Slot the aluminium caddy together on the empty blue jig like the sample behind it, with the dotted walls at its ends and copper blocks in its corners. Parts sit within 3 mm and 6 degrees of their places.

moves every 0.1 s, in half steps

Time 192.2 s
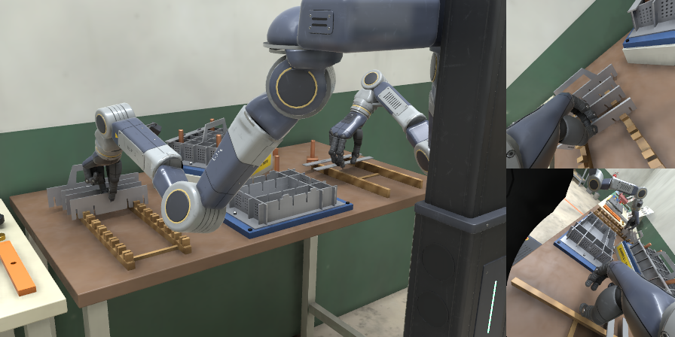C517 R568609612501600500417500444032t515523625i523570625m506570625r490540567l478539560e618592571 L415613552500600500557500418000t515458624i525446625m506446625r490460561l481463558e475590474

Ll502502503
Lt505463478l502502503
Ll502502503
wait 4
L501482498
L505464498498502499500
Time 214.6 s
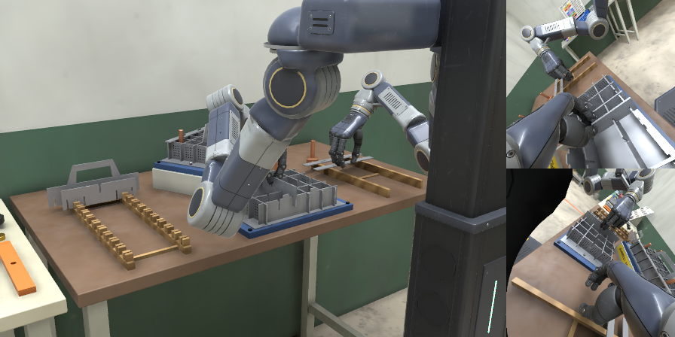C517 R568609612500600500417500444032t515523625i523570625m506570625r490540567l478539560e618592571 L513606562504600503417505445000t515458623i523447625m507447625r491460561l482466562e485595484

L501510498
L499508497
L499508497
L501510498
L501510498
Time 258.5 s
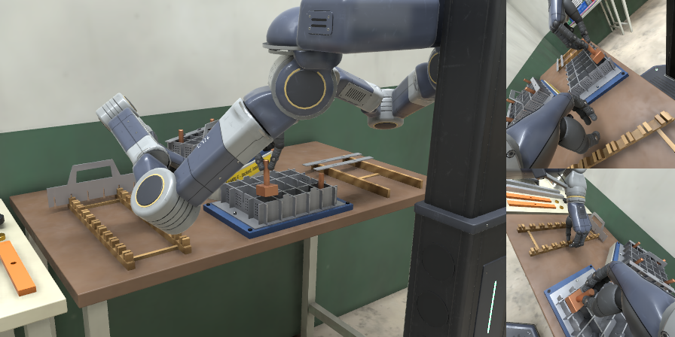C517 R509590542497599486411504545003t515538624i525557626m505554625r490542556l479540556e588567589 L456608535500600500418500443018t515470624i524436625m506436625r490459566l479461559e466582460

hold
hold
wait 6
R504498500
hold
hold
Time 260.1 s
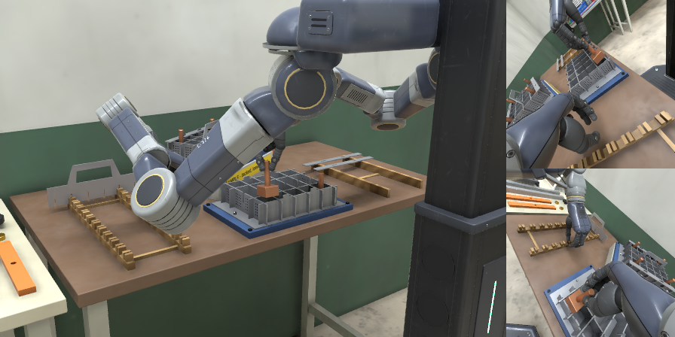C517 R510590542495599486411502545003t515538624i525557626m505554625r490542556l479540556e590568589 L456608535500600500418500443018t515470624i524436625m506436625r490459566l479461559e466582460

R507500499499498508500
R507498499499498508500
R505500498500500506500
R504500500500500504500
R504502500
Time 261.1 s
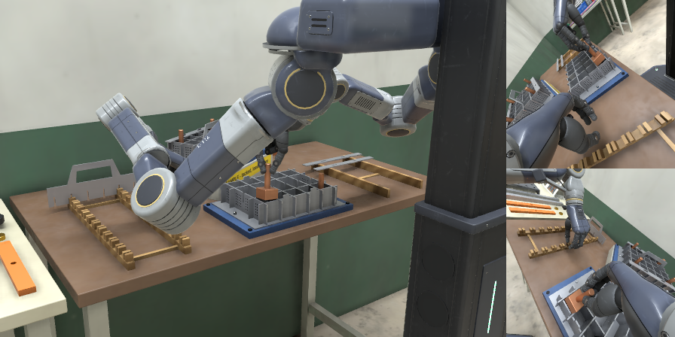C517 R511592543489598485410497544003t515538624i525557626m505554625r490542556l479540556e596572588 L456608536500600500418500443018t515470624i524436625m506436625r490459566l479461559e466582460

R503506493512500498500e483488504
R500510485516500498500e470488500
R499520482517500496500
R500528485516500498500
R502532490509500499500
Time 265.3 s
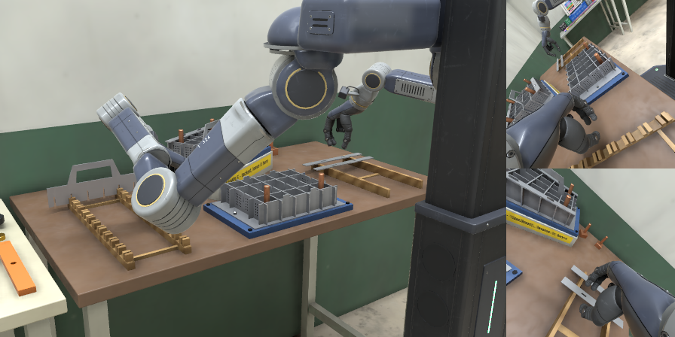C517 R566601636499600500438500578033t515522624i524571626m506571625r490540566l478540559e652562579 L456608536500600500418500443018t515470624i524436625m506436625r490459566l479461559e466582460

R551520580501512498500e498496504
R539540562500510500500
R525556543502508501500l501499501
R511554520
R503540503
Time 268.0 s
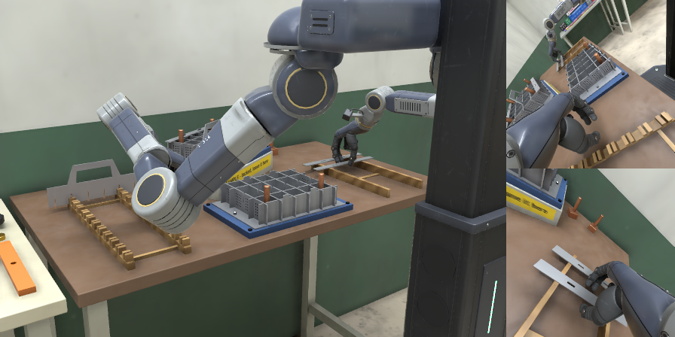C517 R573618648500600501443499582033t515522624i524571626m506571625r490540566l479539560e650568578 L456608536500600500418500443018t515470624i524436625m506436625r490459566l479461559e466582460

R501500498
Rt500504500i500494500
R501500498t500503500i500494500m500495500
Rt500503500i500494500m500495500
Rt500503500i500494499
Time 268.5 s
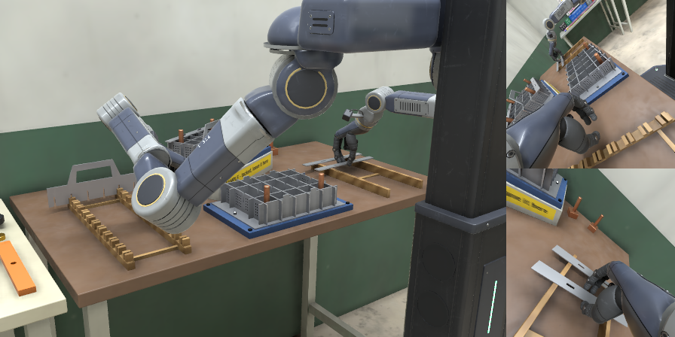C517 R573618648500600501443499582019t515528624i524561626m506562625r490540566l479539560e650568577 L456608536500600500418500443018t515470624i524436625m506436625r490459566l479461559e466582460

Rt500504500i500494499m500495500
Rt500499500i500499500m500495500
hold
Rt501509498i499496499m500498498r500500499l500500499
Rt502519495i498492497m500495497r500500497l500500497
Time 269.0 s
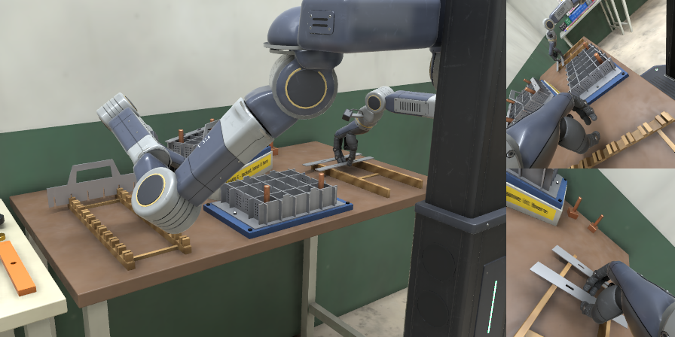C517 R573618648500600501443499582016t515528624i524559625m506559625r490540566l479539559e650568577 L456608536500600500418500443018t515470624i524436625m506436625r490459566l479461559e466582460

Rt502526492i498489496m500492496l501500497
Rt502523492m500491496r500500497
R501502498t501513496i499493498m500494498r500500497l501501497
Rt501513495i499495498m499494497
Rt501514495m499493497r500500497
Rt501516494i499494497r500500497l500500498
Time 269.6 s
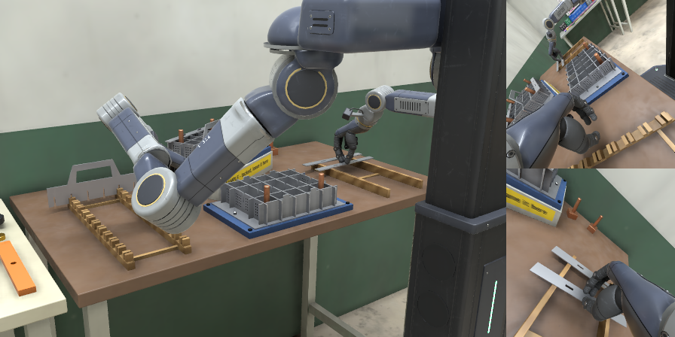C517 R572618648500600501443499582005t515535623i523554624m506557624r490540561l479540555e650568578 L456608536500600500418500443018t515470624i524436625m506436625r490459566l479461559e466582460

hold
Rt502517493m500492496r500501497l500500498
hold
R501494498
R501478498r499501499l500501499
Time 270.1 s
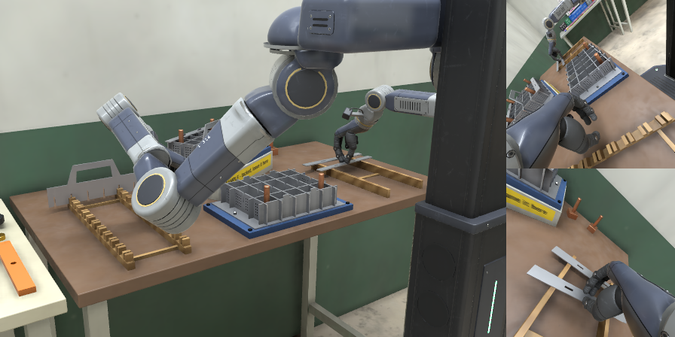C517 R573617648500600501443499582005t515536623i523554624m507557624r491541557l479540552e650567578 L456608536500600500418500443018t515470624i524436625m506436625r490459566l479461559e466582460

R495456487498500499500
R487438464
R477436442498500499500r500501499l500501499e508476508
R469448424496500498500e503480508
R464460411495500496500e495486511
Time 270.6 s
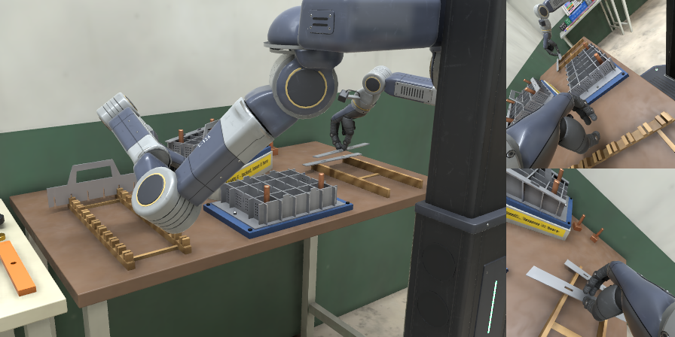C517 R568604637501600499443501582005t515536623i523554624m507558625r490542556l478541551e652563579 L456608536500600500418500443018t515470624i524436625m506436625r490459566l479461559e466581460

R463464408495500496500e489490515
R461468408494500498500e481490518
R461470408494502498500e475492522
R462476406495502496500e468494525
R460482405e460496529
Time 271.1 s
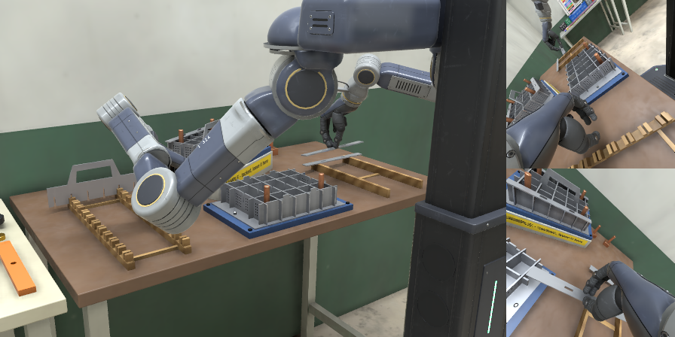C517 R556595609504600495444506583005t515536623i523554624m507558625r490542556l478542551e647561584 L456608536500600500418500443018t515470624i524436625m506436625r490459566l479461559e466582460

R460490403496502498500e452500527
R460496403496502498500e443504528
R460498403497502497500e429506531
R461500401497502497500e418506530
R461500401499502497500e406504528
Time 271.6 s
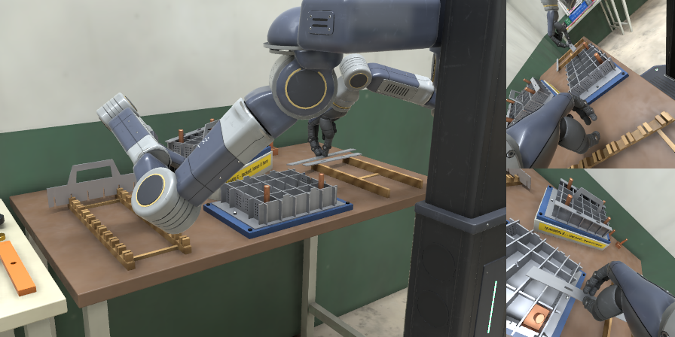C517 R545594583505600493446509584005t515536623i523554624m507558625r490542556l478542551e630562591 L456608536500600500418500443018t515470624i524436625m506436625r490459566l479461559e466582460

R460500403499502497500e397502524
R460498403498504499500e388478524
R462498404496504498500e381448524
R462500404e373432514
R462500404499502497500e366432498
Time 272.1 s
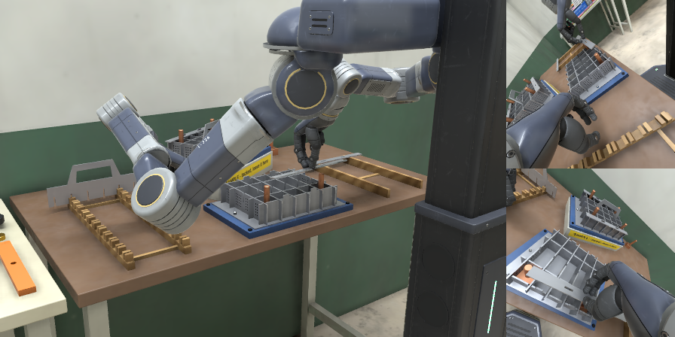C517 R535594559507599491448511585005t515536623i523554624m507558625r490542556l478542551e599553597 L456608536500600500418500443018t515470624i524436625m506436625r490459566l479461559e466582460

R469510420e390444488
R482532449498502499500e436464488
R495542476e474480495
R500534494e492486499
R503524499e500498500
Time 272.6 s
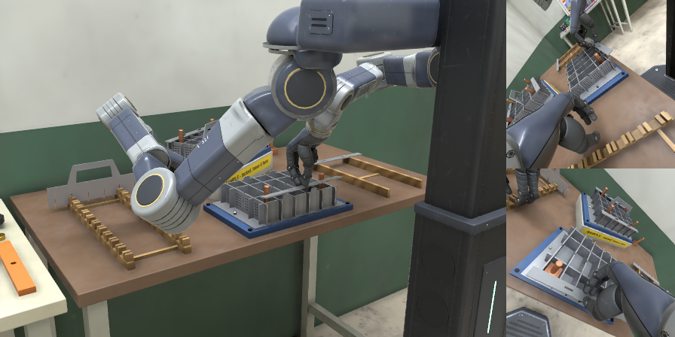C517 R530602547507599491449512585005t515536623i523554624m507558625r490542556l478542551e581543595 L456608536500600500418500443018t515470624i524436625m506436625r490459566l479461559e466582460

R503512499e502502501
R501504498
hold
R503500499
hold
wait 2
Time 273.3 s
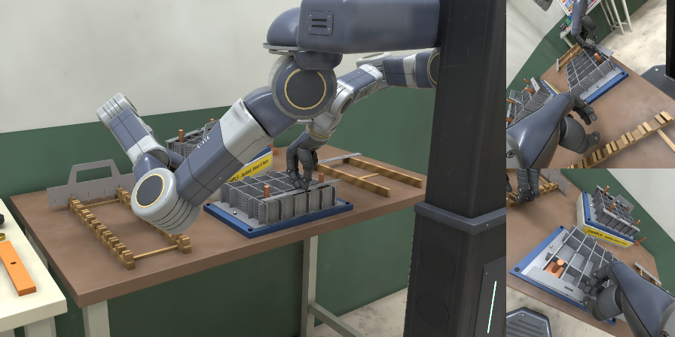C517 R530604547507599490449512585005t515536623i523554624m507558625r490542556l478542551e581544595 L456608535500600500418500443018t515470624i524436625m506436625r490459566l479461559e466582460

hold
hold
R504500502
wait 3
R502498501500502500500
R498500504498504499500
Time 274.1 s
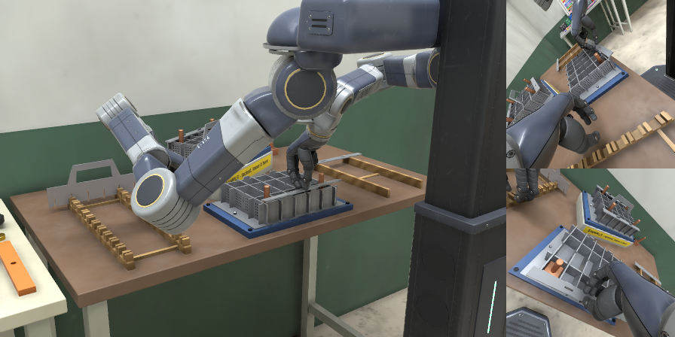C517 R530604547507599490449512585005t515536623i523554624m507558625r490542556l478542551e582544595 L456608535500600500418500443018t515470624i524436625m506436625r490459566l479461559e466582460

R495502507496504498500
R494502510496504500500
R494500508497504501500
R498500506498504499500
R500502500
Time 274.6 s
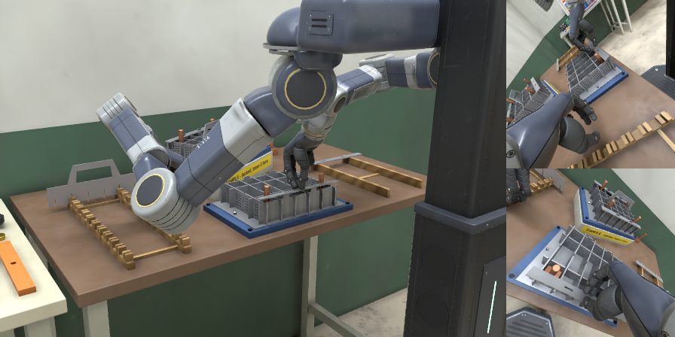C517 R528604549508599487453515587005t515536623i523554624m507558625r490542556l478542551e583544595 L456608536500600500418500443018t515470624i524436625m506436625r490459566l479461559e466582460

R503504499
hold
R503500497
R504500495502500501500
R506500496503500503500
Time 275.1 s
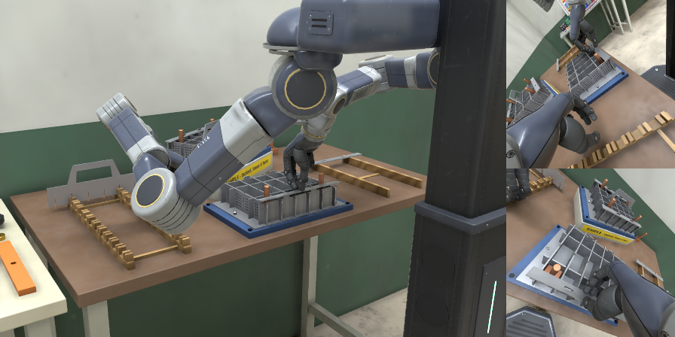C517 R528605549508599487453515587005t515536623i523554624m507558625r490542556l478542551e583545595 L456608535500600500418500443018t515470624i524436625m506436625r490459566l479461559e466582460

R506500496507500505500
R505502498510500506500
R503500497
hold
hold
hold
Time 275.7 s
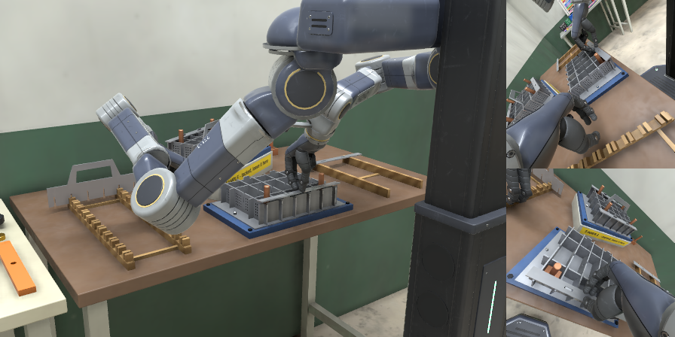C517 R529605549504600492453509588005t515536623i523554624m507558625r490542556l478542551e581545594 L456608536500600500418500443018t515470624i524436625m506436625r490459566l479461559e466582460

hold
R503504497510500506500
R504506495521500513500e469496487
R504506495519500512500
R503504497511500509500
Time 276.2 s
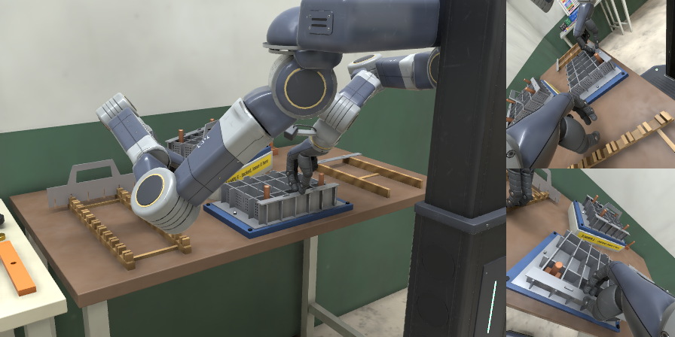C517 R529607548497600504453495588005t515536623i523554624m507558625r490542556l478542551e576545592 L456608535500600500418500443018t515470624i524436625m506436625r490459566l479461559e466582460

hold
hold
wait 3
Rt502514495i499496498m499493496l500500501
R503502499t501503499i500504501m499501499r500499504l501499503
Rt500491501i501513501m500509500r500498508l501498507
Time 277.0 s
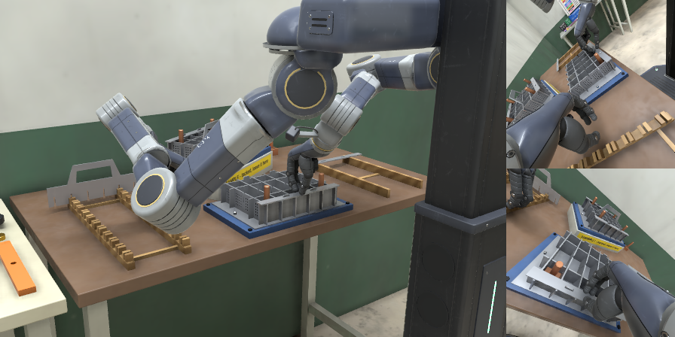C517 R529607548496600504453494588005t515537622i523555624m506559624r490541558l478541553e575545592 L456608535500600500418500443018t515470624i524436625m506436625r490459566l479461559e466582460

R502500501t500487502i501516502m500512501r500498508l500498505
R502498501t500484502i501515501m500511501l500499503
R503496499t500485502i500507501l500500502
R503484499t500493501i500502500m500501500r500500502
R503468503t501500500e500462506
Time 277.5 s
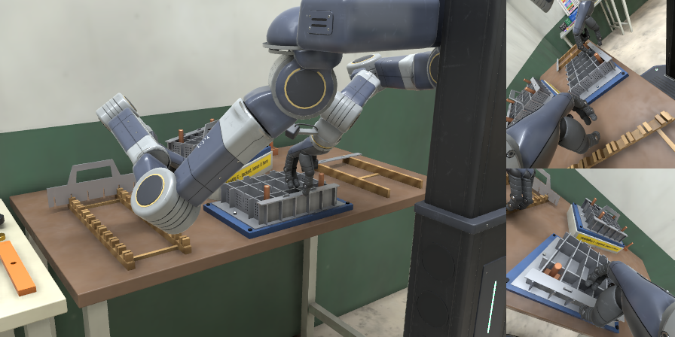C517 R529604548496600504453494588036t515520625i524571625m506571625r490540565l478539558e576545592 L456608536500600500418500443018t515470624i524436625m506436625r490459566l479461559e466582460

R502448520t500503500i500499500l500500501e513434514
R502438542e542432524
R505460571498498499500e583454535
R505488596e607466534
R507500607498498499500l501500501e615486527
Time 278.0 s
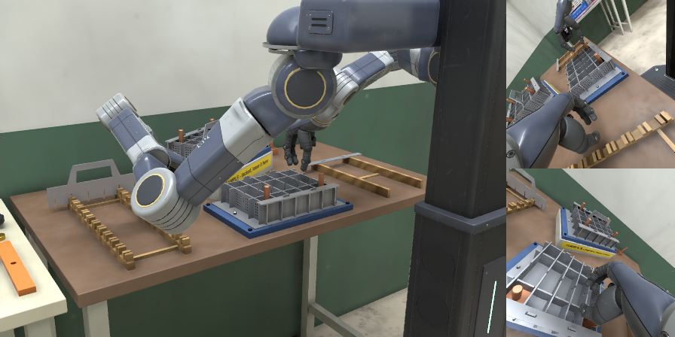C517 R529595563496600504452495587032t515523624i524570625m507570625r490540566l478539559e591531599 L456608535500600500418500443018t515470624i524436625m506436625r490459566l479461559e466582460

R505500606e608498517
R504500604500498500500e591498506
R504500604500498500500e580492501
R504500604e564488497
R504500604500498500500
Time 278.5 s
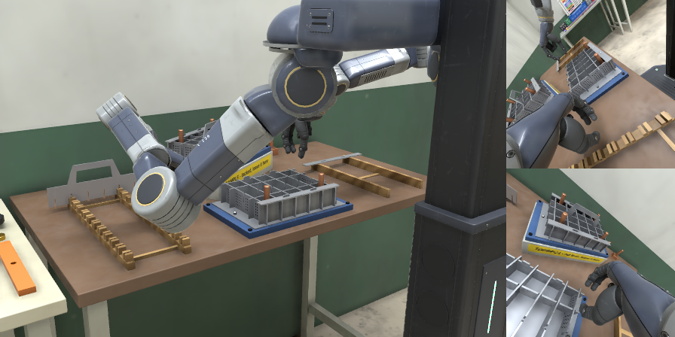C517 R529596595498600503450496587032t515523624i524570625m507570625r490540566l479539560e615528600 L456608536500600500418500443018t515470624i524436625m506436625r490459566l479461559e466581460

R504502604498498499500
R503500606e530498495
R504502604e523498497
R502500603500498500500e512504498
R498500603e500506500
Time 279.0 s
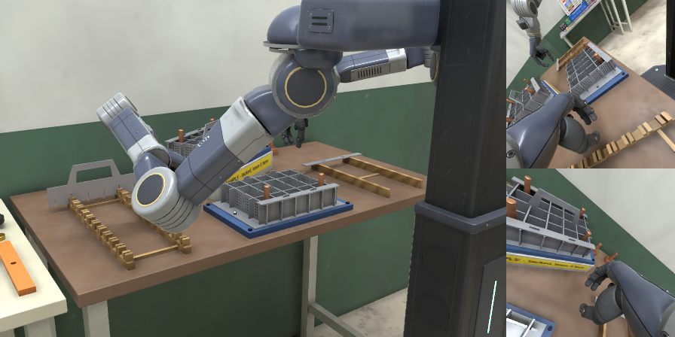C517 R530596624499600501449498586032t515523624i524570625m507570625r490540566l479539560e622528599 L456608536500600500418500443018t515470624i524436625m506436625r490459566l479461559e466581460

R491500603500498500500e486508503
R478500599500498500500e463510506
R464498596500498500500
R448502587
R438500580500498500500
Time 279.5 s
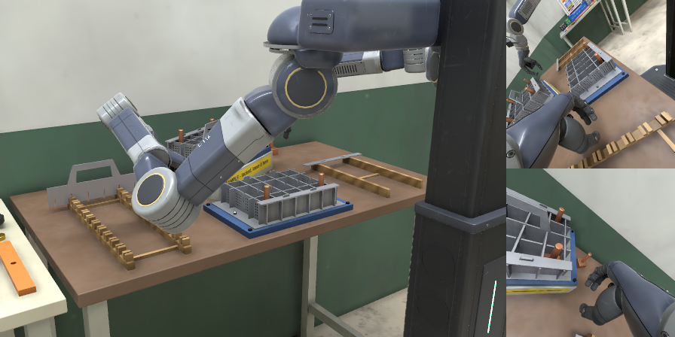C517 R520596651499600500447500585032t515523624i524570625m507570625r490540566l479539560e611532601 L456608536500600500418500443018t515470624i524436625m506436625r490459566l479461559e466582460

R433500572
R434498563e389522486
R448500547e400514480
R463498530
R484502513
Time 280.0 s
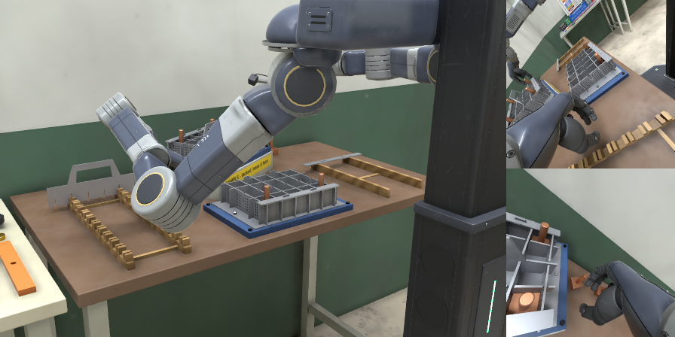C517 R507597665500600499447500585032t515523624i524570625m507570625r490540566l479539560e586537597 L456608536500600500418500443018t515470624i524436625m506436625r490459566l479461559e466581460

R496502500
R501498498
R501498498500498500500
hold
hold
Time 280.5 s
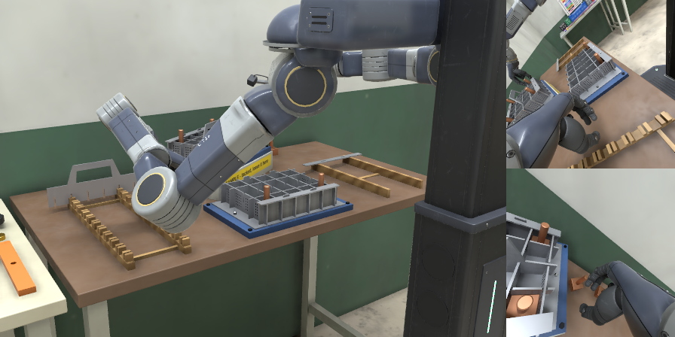C517 R506597666500600500446500584032t515523624i524570625m507570625r490540566l479539560e584538596 L456608536500600500418500443018t515470624i524436625m506436625r490459566l479461559e466581460

hold
hold
R504498495
hold
hold
hold
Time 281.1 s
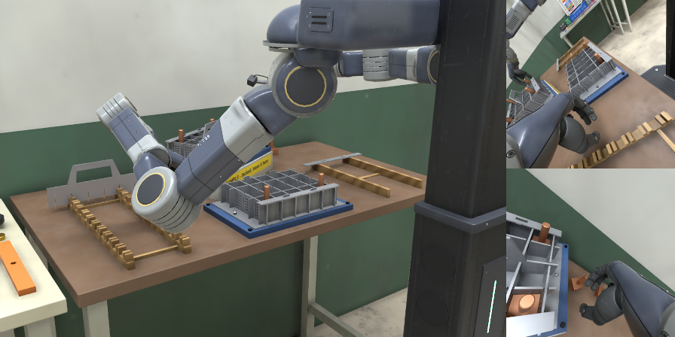C517 R506597665500600500446500584032t515523624i524570625m507570625r490540566l479539560e584538596 L456608536500600500418500443018t515470624i524436625m506436625r490459566l479461559e466581460

B506500500
B517500500
B528500500
R498506506 B532500500
B530500500
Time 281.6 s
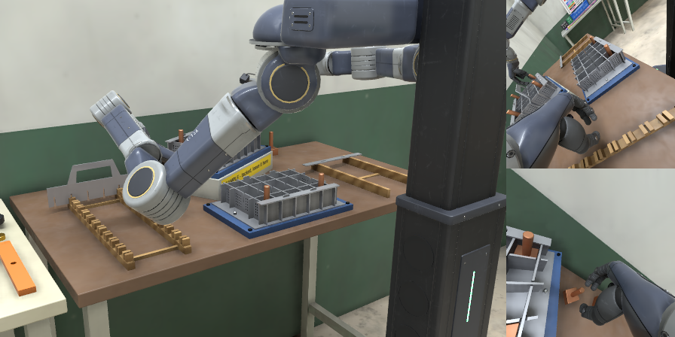C517 R499598675500600499446501584032t515523624i524570625m507570625r490540566l479539560e578538605 L449609546500600500418500443018t515470624i524436625m506436625r490459566l479461559e460581468

B520500500
hold
hold
hold
hold
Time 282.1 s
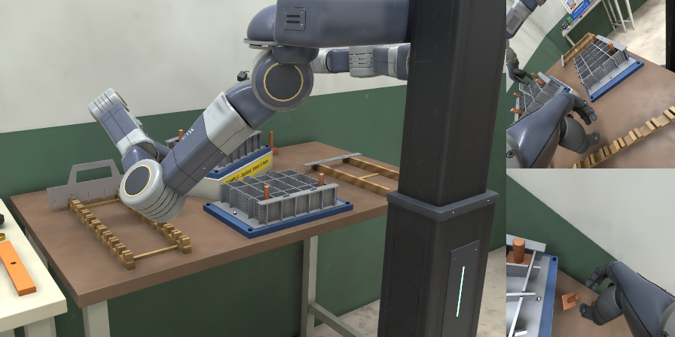C517 R499596677500600500446500584032t515523624i524570625m507570625r490540566l479539560e577537609 L449608547500600501418500443018t515470624i524436625m506436625r490459566l479461559e458581472

hold
hold
hold
hold
hold
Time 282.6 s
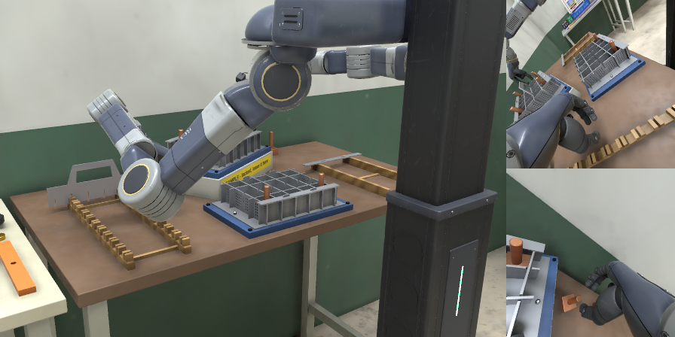C517 R498597678500600500446500584032t515523624i524570625m507570625r490540566l479539560e576537609 L448608548500600500418500443018t515470624i524436625m506436625r490459566l479461559e457581472

hold
R502508496
R500516496
R500516494
R503514493
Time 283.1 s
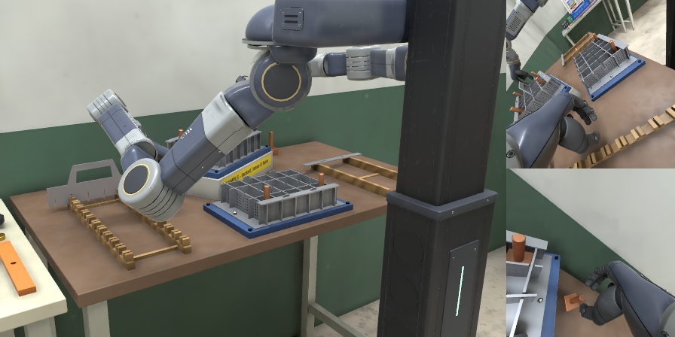C517 R497600677500600500446500584032t515523624i524570625m507570625r490540566l479539560e576539609 L448608548500600500418500443018t515470624i524436625m506436625r490459566l479461559e457581472

hold
hold
hold
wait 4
R503508499t500505500i500495500m500495500
R501518498502500501500
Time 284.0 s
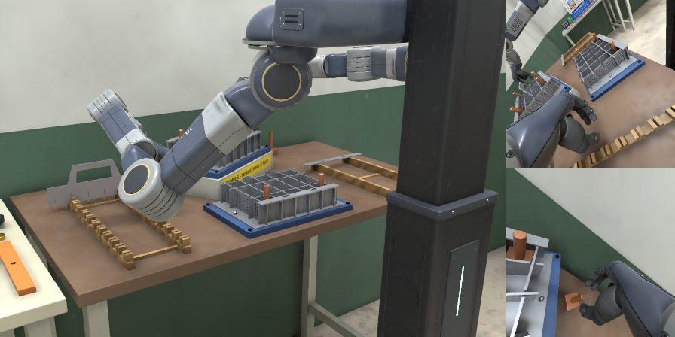C517 R498601677500600500446500584031t515524624i524570625m507569625r490540566l479539560e576540609 L448608548500600500418500443018t515470624i524436625m506436625r490459566l479461559e457581472

R501528498t500505500i500495500m500495500
R501532498t500505500i500495500m500495500
R501528498t500504500i500495500m500495500
R501520498t500504500i500495500m500495500
Rt500504500i500494500m500495500
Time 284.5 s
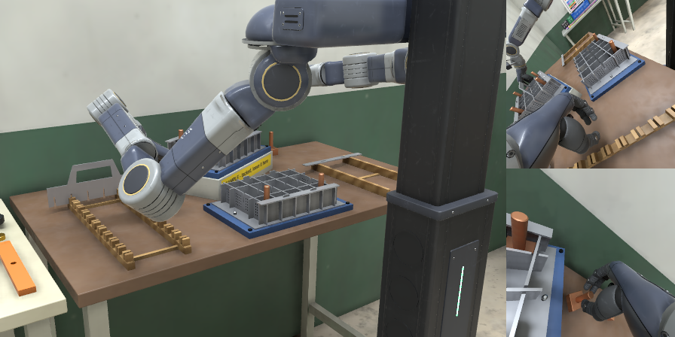C517 R497609677500600500446500584015t515531624i524561626m507561625r490540566l479539560e574544607 L448608548500600500418500443018t515470624i524436625m506436625r490459566l479461559e457581472

R503502497t500505500i500494500m500495500
Rt500505500i500494500m500495500
Rt500500499i500494500m499500500
Rt500502499i500498499m500498499
Rt501511497i499496498m499495497r500500499l500500499
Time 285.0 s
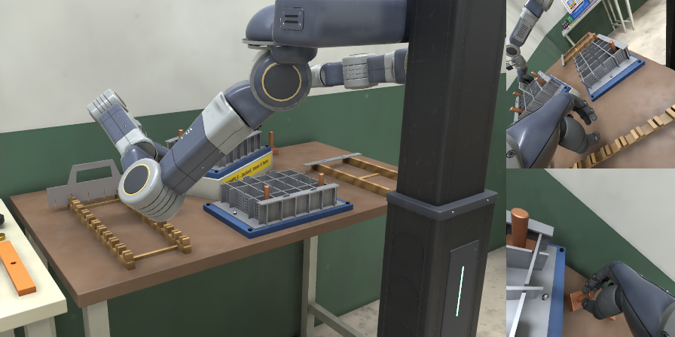C517 R497609677500600500446499584008t515533624i524554626m506558626r490540566l479539560e573544607 L448608548500600500418500443018t515470624i524436625m506436625r490459566l479461559e457581472

Rt502519494i498494497m500491496r500500497l500500497
Rt501517494
Rt501515495r500500497
Ri498493497r500500497l501501498
Rm499491496r500500497l501501498
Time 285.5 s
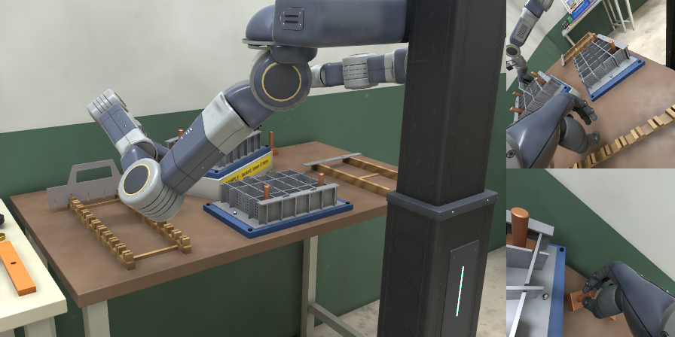C517 R497609677500600500446500584005t515536624i524554625m507557625r490540562l479540556e574544607 L448608548500600500418500443018t515470624i524436625m506436625r490459566l479461559e457581472

Rr500500497l501501498
Rr500500497l500500498
hold
Ri499494498r500501498l501499502
Rl501499502
hold
Rl501499502
hold
Rl501499502
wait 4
R503494497
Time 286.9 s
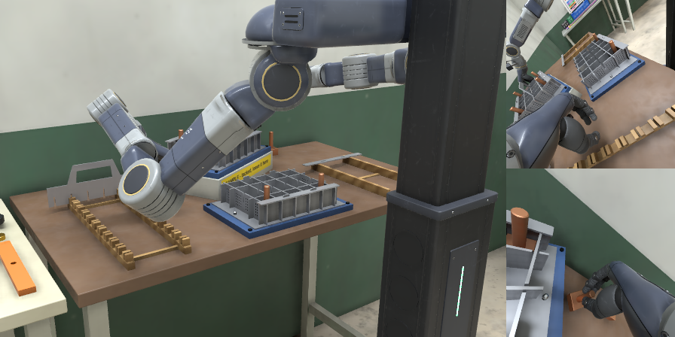C517 R497609677500600500446499584005t515536624i524554625m506557625r491541558l480538557e574544607 L448608548500600500418500443018t515470624i524436625m506436625r490459566l479461559e457581472

R503486497
R503472499
R503456497
R504438495
R504424495e506460507
